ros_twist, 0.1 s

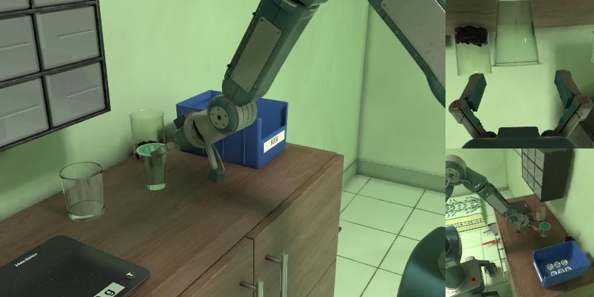R 640 -100 98, 82 -13 -55, 16 99 0, 70. Camera 77 693 489, 44 -81 -38, -88 -47 -2

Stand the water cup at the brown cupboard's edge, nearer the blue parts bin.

twist: {linear: {x: 0.087, y: -0.030, z: -0.089}, angular: {x: 0.00, y: 0.00, z: 0.00}}
gripper: {position: 0.070}
